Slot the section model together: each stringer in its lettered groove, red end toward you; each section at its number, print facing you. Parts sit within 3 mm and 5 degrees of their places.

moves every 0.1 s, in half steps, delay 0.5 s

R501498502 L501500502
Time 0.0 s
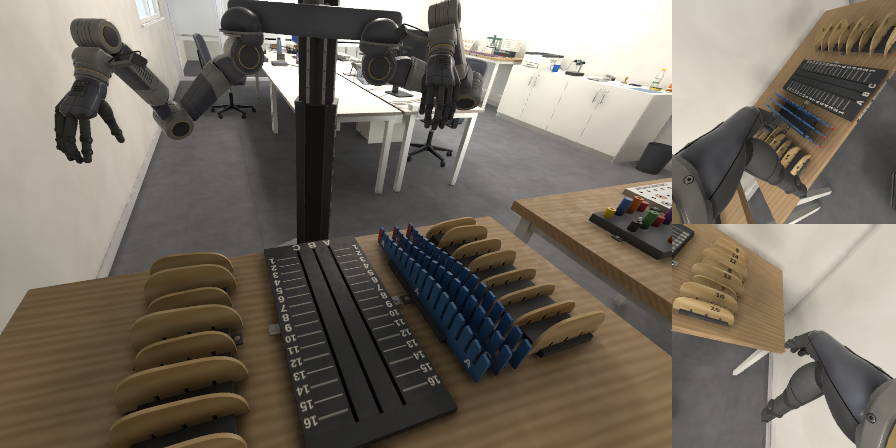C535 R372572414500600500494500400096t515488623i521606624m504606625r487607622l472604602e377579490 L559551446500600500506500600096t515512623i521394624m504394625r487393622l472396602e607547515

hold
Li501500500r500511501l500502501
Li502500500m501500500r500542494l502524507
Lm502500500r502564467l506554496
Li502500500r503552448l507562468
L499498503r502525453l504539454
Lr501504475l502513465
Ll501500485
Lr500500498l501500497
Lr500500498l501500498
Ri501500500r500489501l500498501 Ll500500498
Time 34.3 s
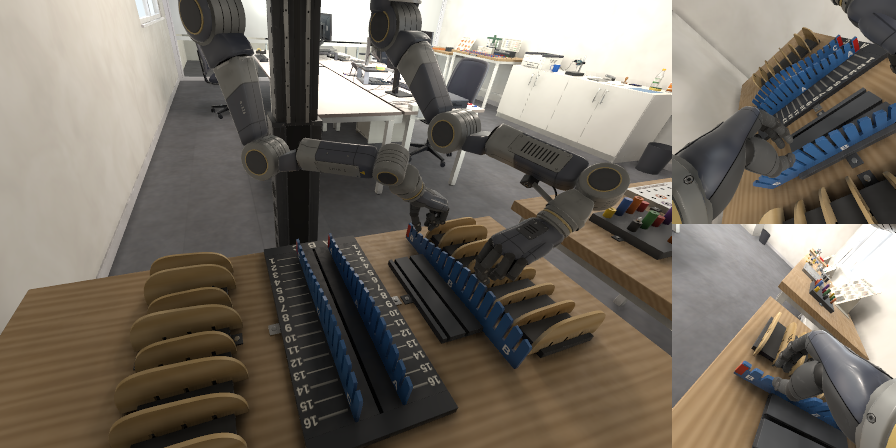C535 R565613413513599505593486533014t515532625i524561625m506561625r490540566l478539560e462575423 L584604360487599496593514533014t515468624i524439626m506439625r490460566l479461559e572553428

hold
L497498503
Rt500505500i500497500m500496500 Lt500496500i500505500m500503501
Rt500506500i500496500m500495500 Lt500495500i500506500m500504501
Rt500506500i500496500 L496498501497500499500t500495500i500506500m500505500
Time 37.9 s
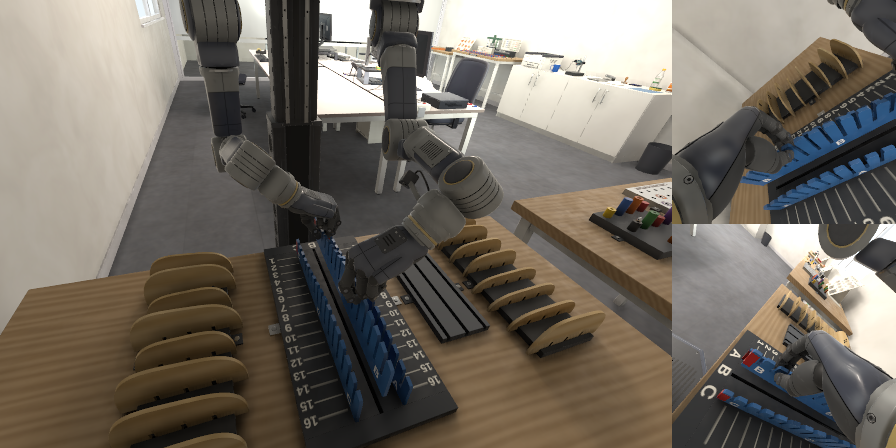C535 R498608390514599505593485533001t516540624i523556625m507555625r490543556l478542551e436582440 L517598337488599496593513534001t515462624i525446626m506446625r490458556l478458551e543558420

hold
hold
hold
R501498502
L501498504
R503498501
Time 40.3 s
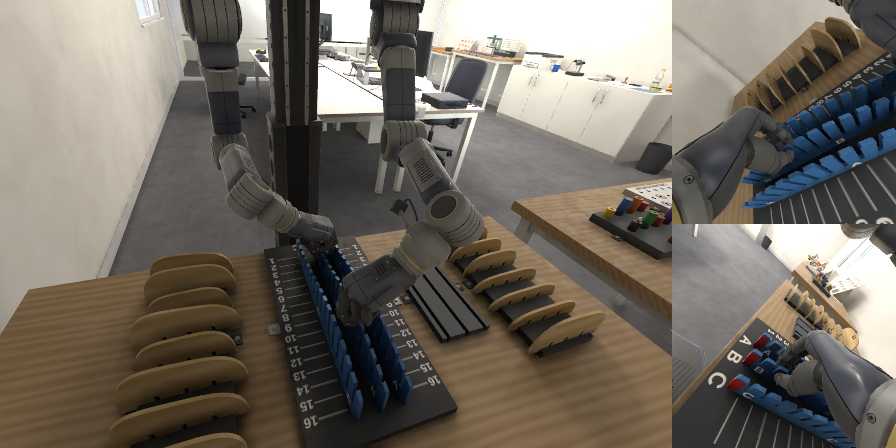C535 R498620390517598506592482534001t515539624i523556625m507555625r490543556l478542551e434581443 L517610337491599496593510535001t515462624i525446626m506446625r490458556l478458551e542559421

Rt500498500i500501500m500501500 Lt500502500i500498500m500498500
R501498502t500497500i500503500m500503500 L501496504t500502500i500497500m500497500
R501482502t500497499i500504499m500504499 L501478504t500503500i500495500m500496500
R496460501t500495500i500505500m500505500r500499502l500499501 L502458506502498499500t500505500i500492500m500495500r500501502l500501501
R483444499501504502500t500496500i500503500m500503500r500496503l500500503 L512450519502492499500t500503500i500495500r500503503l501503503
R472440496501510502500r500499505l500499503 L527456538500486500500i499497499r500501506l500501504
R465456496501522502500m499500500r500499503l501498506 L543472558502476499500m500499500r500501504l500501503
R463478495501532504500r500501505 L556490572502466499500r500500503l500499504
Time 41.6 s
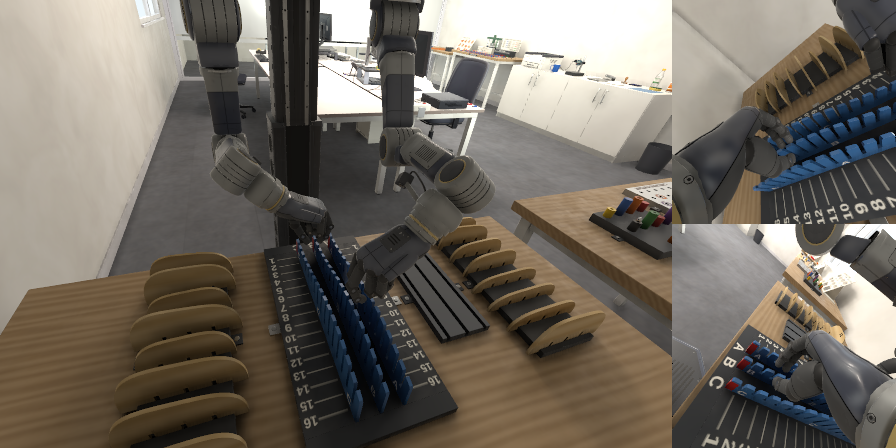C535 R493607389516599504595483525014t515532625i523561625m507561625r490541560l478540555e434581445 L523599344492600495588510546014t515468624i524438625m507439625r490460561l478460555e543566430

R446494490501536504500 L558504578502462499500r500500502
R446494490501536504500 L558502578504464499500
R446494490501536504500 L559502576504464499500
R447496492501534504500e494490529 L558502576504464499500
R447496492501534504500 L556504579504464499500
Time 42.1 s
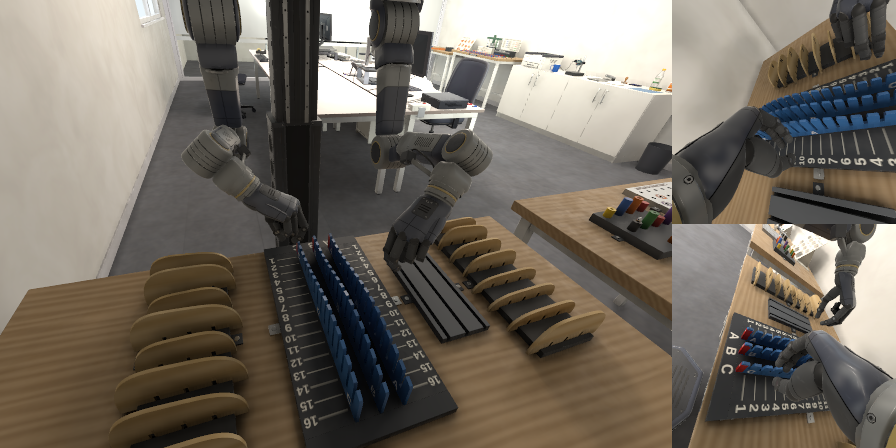C535 R479605386514599501599486492014t515532625i523561625m506561625r490540565l478539559e431580455 L540599366494600494567509574015t515468624i524438625m507439625r490460564l479461559e541578454

R443496493501536504500 L559504582502466499500
R439498492501536504500 L565504586502468499500
R432498492501536504500 L566504588502470499500
R428498491501536504500 L563504587502470499500
R427500494502536506500 L563504587503470497500
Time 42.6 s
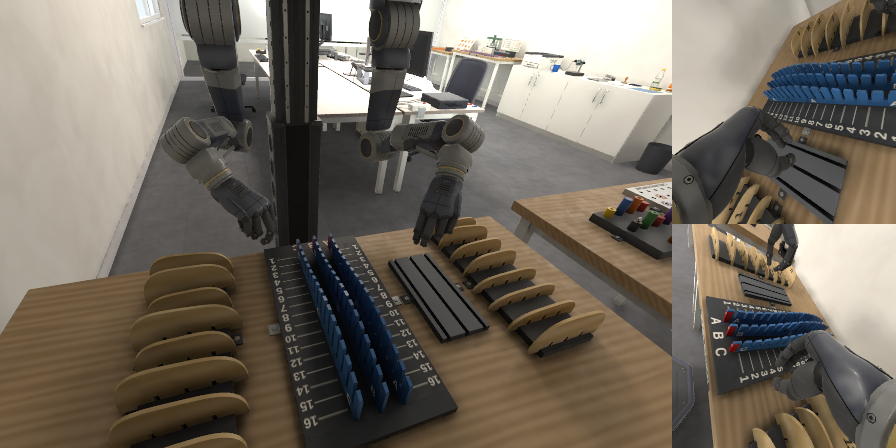C535 R464604383511599498590489458014t515532625i523561625m506561625r490540566l479539559e431577464 L557600387496600494536507593014t515468624i524439625m507439625r490460566l479461559e535582473

R427500496502536506500 L561504588504470499500
R429500495501536504500 L562506590502470499500
R429500495501534504500 L561506588502470499500
R434502496501532504500 L558506584502470499500
R440502496501530504500 L553504576502472499500
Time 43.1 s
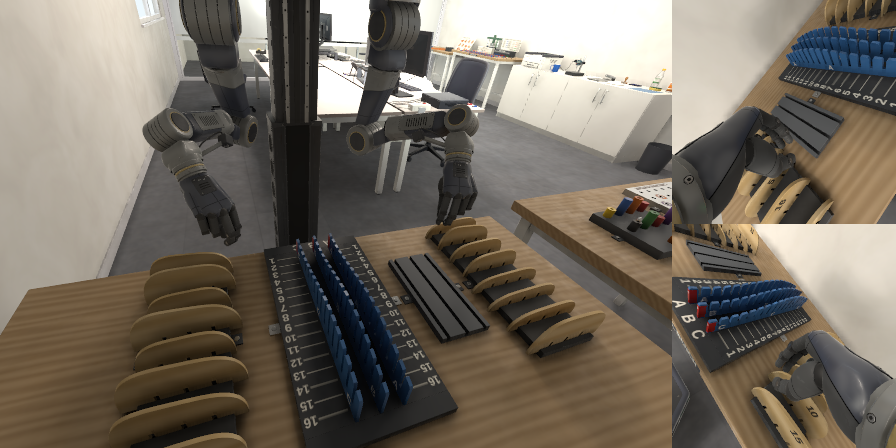C535 R446603380507600497571493430014t515532625i523561625m506561625r490540566l479539559e433575470 L574601411498600495506505600014t515468624i524439625m507439625r490460566l479461559e526580485

R457500497501522502500 L538504555502480499500
R474500498501514502500 L523502533502488499500
R487500500 L511500515
hold
R500500500500500500500
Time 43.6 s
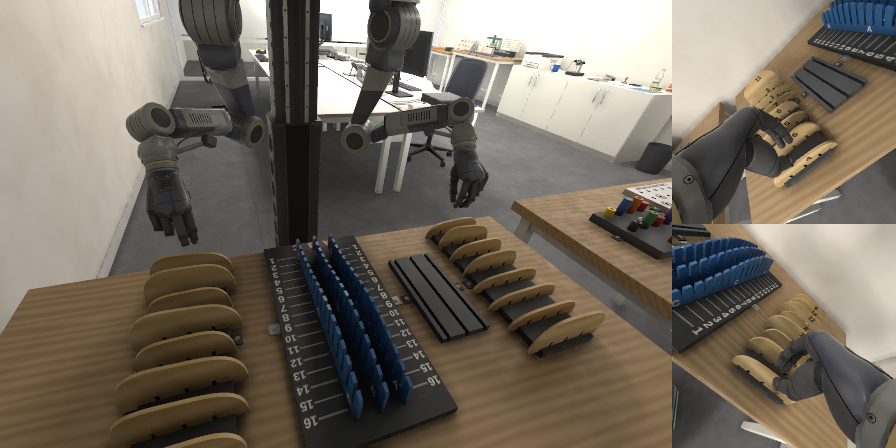C535 R426603378502600497544496410014t515532625i523561625m506561625r490540566l479539559e437575470 L591603435500600496477504597014t515468624i524439625m507439625r490460566l479461559e521579485

hold
hold
R499498503
hold
L498502501
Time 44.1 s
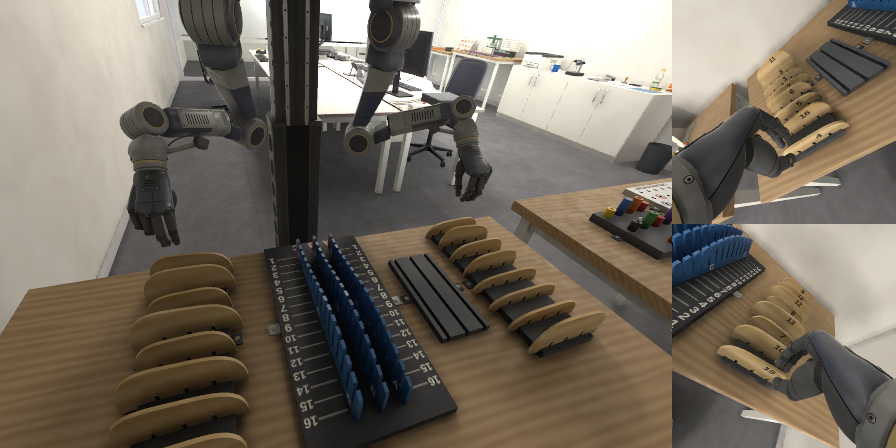C535 R420604378501600497533497406014t515532625i523561625m506561625r490540566l479539559e439575469 L598603443501600497467503594014t515468624i524439625m507439625r490460566l479461559e522580482

hold
hold
hold
R507510487 L506504486
R513520475 L513510467
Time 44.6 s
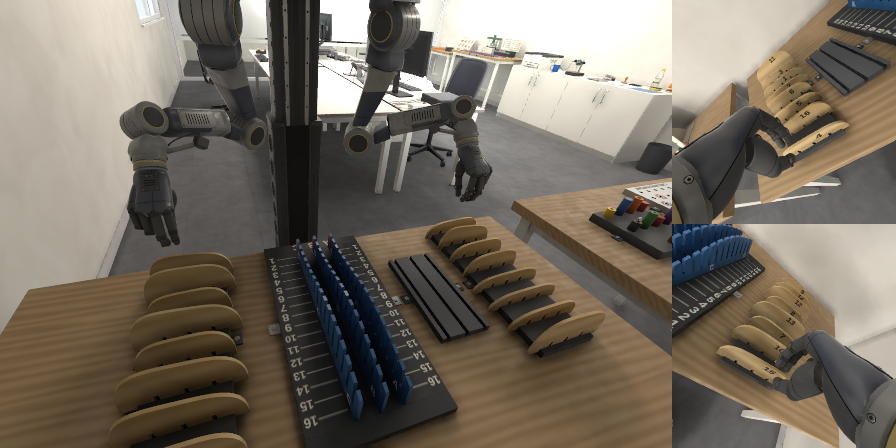C535 R420603378501600497533497406014t515532625i523561625m506561625r490540566l479539559e439575469 L598603443501600497467503594014t515468624i524439625m507439625r490460566l479461559e522580482

R512534479 L519516446
R507546489 L522520436
R503542497 L517516448
R501530502 L511508469
R499516503 L504502486
hold
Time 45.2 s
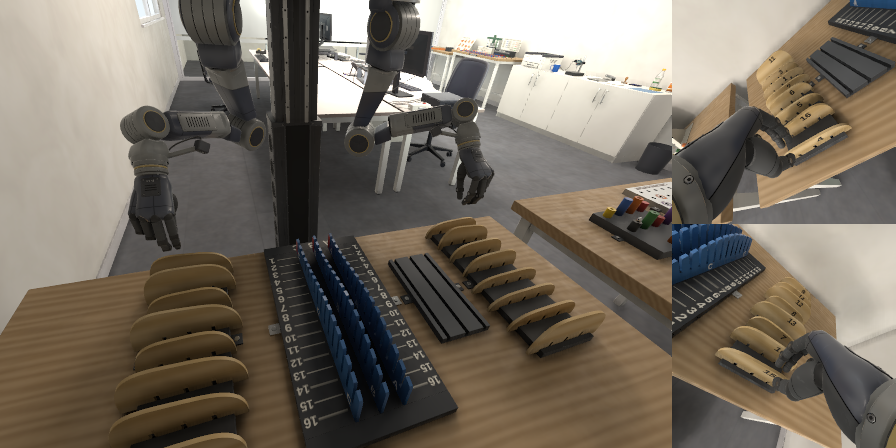C535 R421606375501600497533497406014t515532625i523561625m506561625r490540566l479539559e438576467 L599605440501600497467503594014t515468624i524439625m507439625r490460566l479461559e523580482

hold
R499500503
hold
hold
hold
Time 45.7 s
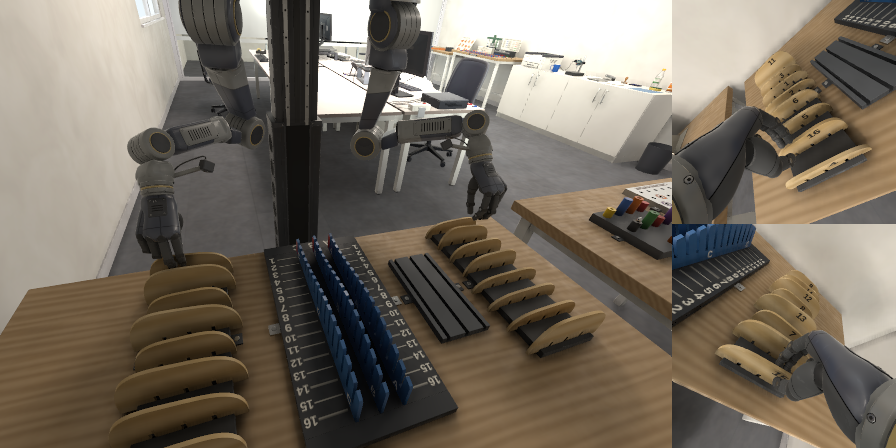C535 R422615373501600498533497406014t515532625i523561625m506561625r490540566l479539559e437575469 L603608428500600497467503594014t515468624i524439625m507439625r490460566l479461559e528581478

L499500504
R498500501
hold
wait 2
L502504487
L503510476
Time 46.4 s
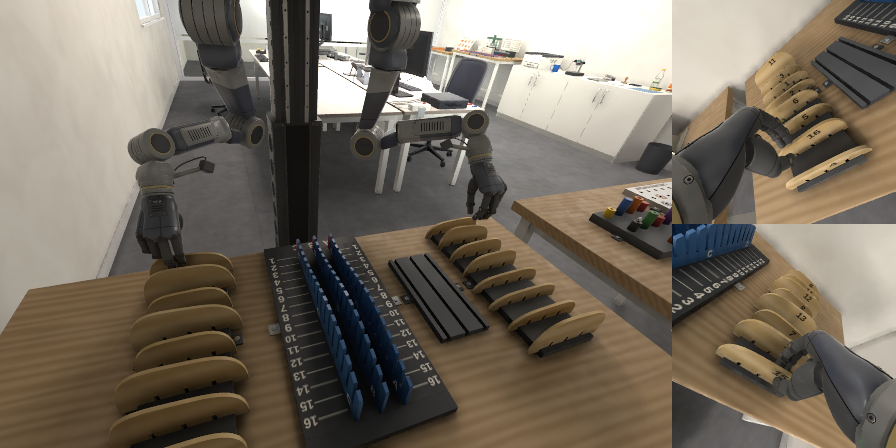C535 R422615374501600497533497406014t515532625i523561625m506561625r490540566l479539559e437575469 L603608428501600497467503594014t515468624i524439625m507439625r490460566l479461559e528581478

L502526479
L500538487
L499536496
L500524500
L499512503
hold
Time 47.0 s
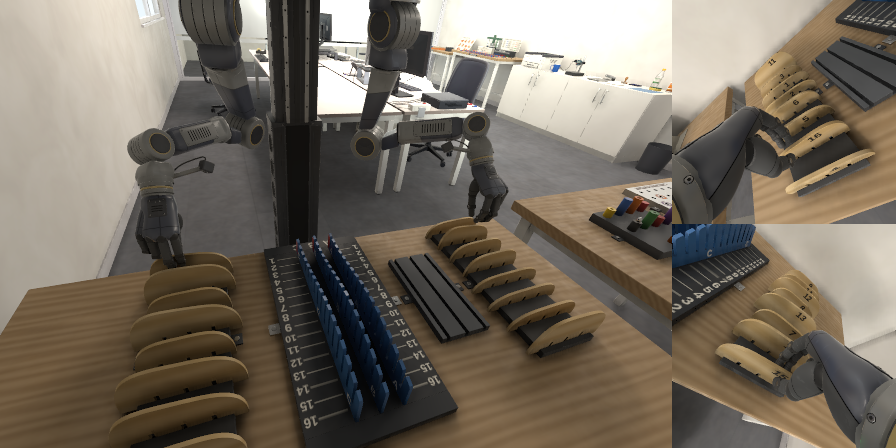C535 R422615373501600497533497406014t515532625i523561625m506561625r490540566l479539559e437575469 L603610425501600497467503594014t515468624i524439625m507439625r490460566l479461559e529581478

hold
hold
L500498500501500497500t500495500i500504500m500505500
hold
Lt500495500i500505500m500505500
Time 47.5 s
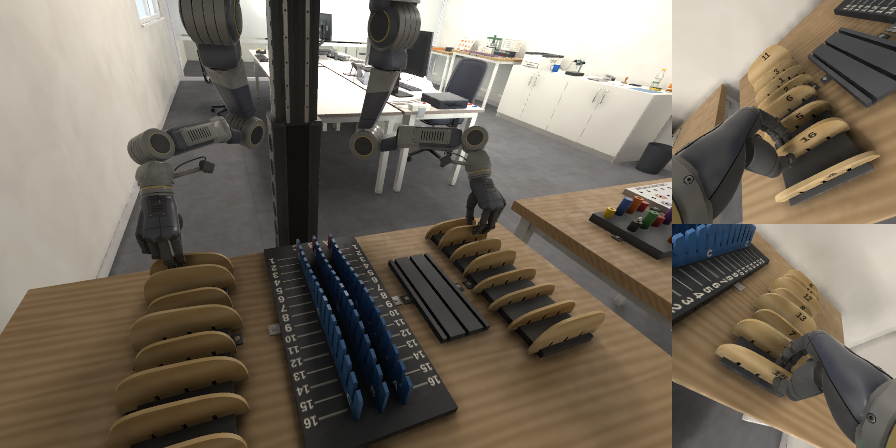C535 R422615373501600497533497406014t515532625i523561625m506561625r490540566l479539559e437575469 L604617424501600497467503594014t515468624i524439625m507439625r490460566l479461559e528581479

Lt500495500i500505500m500505500
Lt500495500i500505500m500505500
Lt500500499m500501500
Lt500492497i499502499m499503498r500500499
L499496503t501485494i498504497m499505496r500500497l500500498
L499476503499500503500t502480493i498506497m499508496l501500497
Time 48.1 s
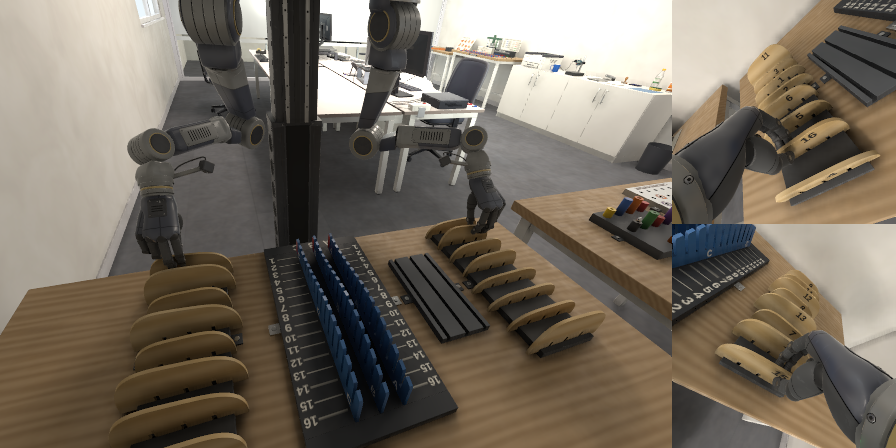C535 R422615373501600497533497406014t515532625i523561625m506561625r490540566l479539559e437575469 L604617423502600498467503594006t515464625i524443625m507443625r490460566l479461559e528581479

L498456501i498507497r500500497
L491440499t502484494i499508497r500500497l501499497
L480432496r500500497
L465422490r500500497l500500498
L455416483m500508496r500500497l500500498
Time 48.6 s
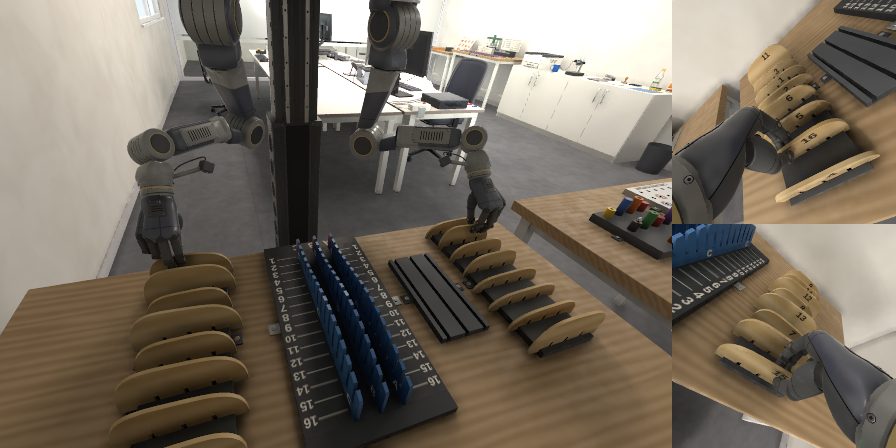C535 R422615373501600497533497406014t515532625i523561625m506561625r490540566l479539559e437575469 L604617423502600498467503594002t515462624i524445625m506445625r490460565l479461559e528581479

L449416476
L447422466r500499498l500499498
L446444448
L444466430
L447484418500500500500r499499499l500499499
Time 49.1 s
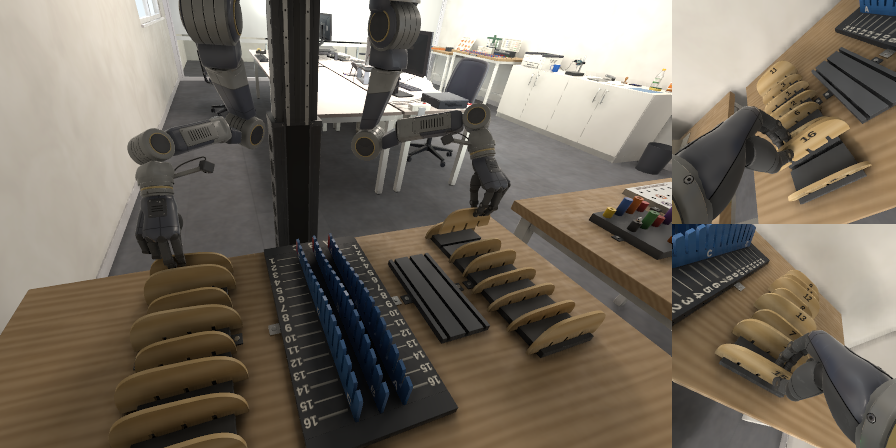C535 R422615373501600497533497406014t515532625i523561625m506561625r490540566l479539559e437575469 L599601422501600497467503594001t515461624i524445625m506445625r490460560l479460555e530581477

L449494411
L449500411
L451500413r500499499l500499499
L451500413
L449500411
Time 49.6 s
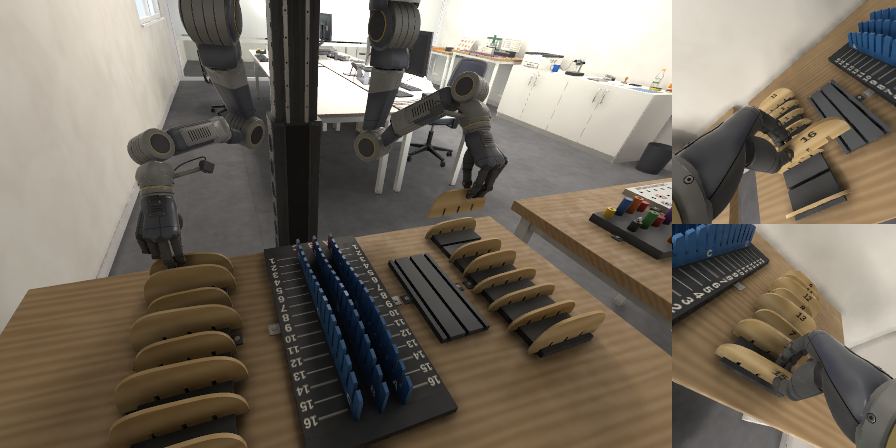C535 R422615373501600497533497406014t515532625i523561625m506561625r490540566l479539559e437575469 L585583410501600498467503594001t516461624i524445625m507445625r490459558l479459552e533582474

L450500413
L451500413
L451500413
L450498413
L450498413
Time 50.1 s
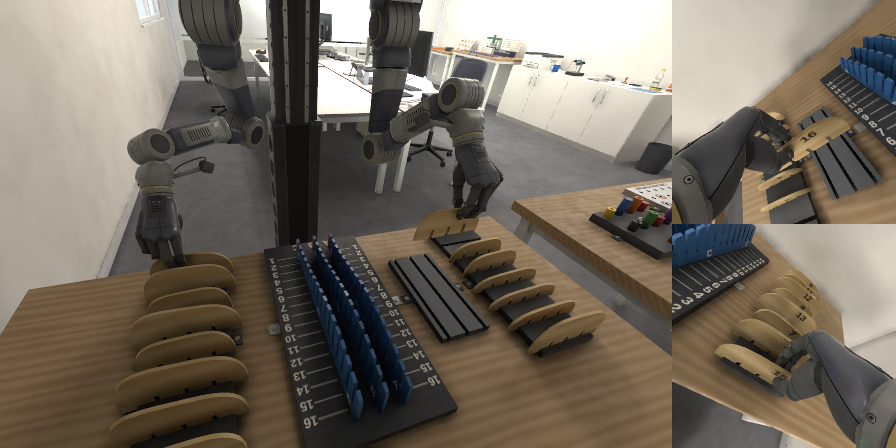C535 R422615373501600497533497406014t515532625i523561625m506561625r490540566l479539559e437575469 L571583385501600498467502594001t516461624i524445625m507445625r490458556l478458551e538581464

L451498413
L451500413
L451500413
L451500413
L451500413
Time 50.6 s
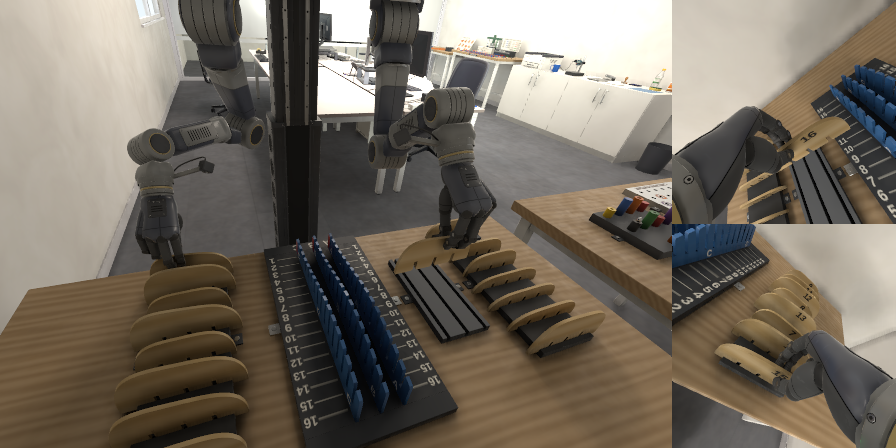C535 R422615373501600497533497406014t515532625i523561625m506561625r490540566l479539559e437575469 L557583360501600498467502594001t516461624i524445625m507445625r490458556l478458551e539577448

L452504414
L455512418
L462534434
L473550454
L488548474
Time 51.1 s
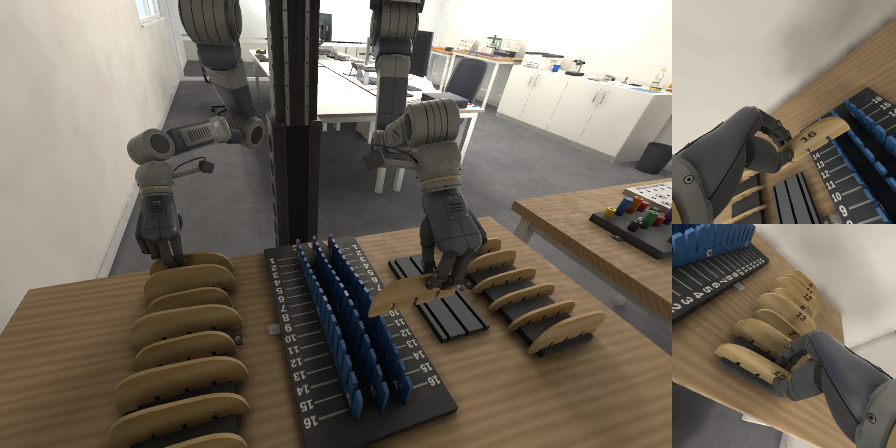C535 R422615373501600497533497406014t515532625i523561625m506561625r490540566l479539559e437575469 L543584334501600498467502594001t516461624i524445625m507445625r490458556l478458551e537567431

L498532492m498509495r500499499
L501516502
hold
L501500504
hold
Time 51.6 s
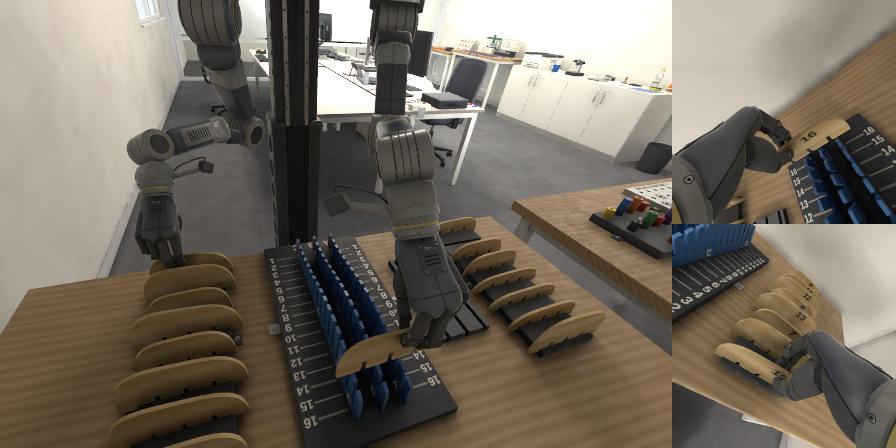C535 R422615373501600497533497406014t515532625i523561625m506561625r490540566l479539559e437575469 L532591314501600498467502594001t516461624i524445625m507445625r490458556l478458551e533555417

hold
hold
L503498503
hold
hold
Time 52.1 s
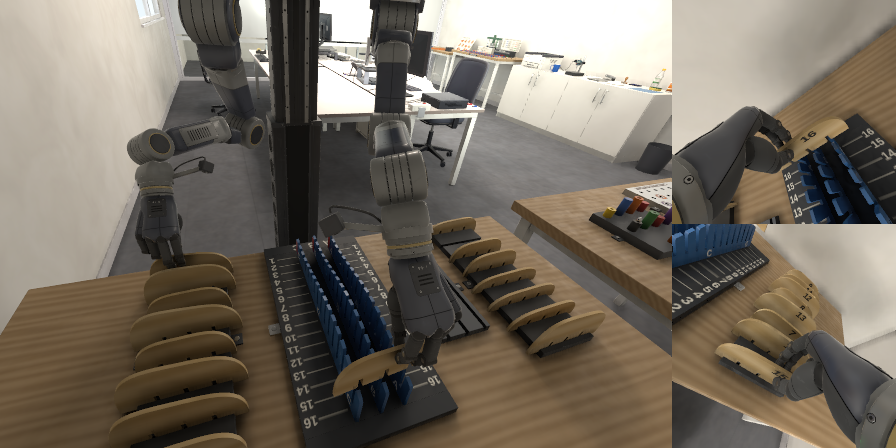C535 R422615373501600497533497406014t515532625i523561625m506561625r490540566l479539559e437575469 L531595313501600497467503594001t516461624i524445625m505446625r490457555l478458551e532554417

hold
L501502502499504503500
L501510502495508504500t501485494i497509496m500508496
L501524504495506504500
L503536503497504503500
L501544504
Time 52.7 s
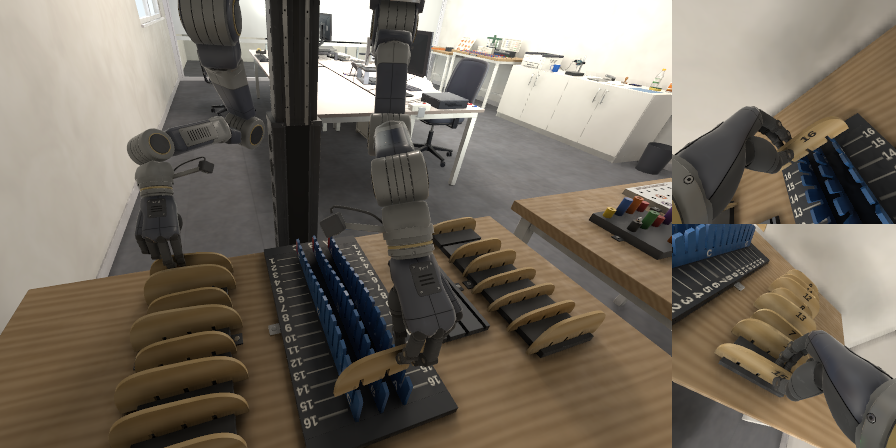C535 R422615373501600497533497406014t515532625i523561625m506561625r490540566l479539559e437575469 L532596313501600497467503594001t515461624i524445625m505446625r490457555l478458551e532555417

L501546502
L501544502
L501542502
L501534502
L501526502
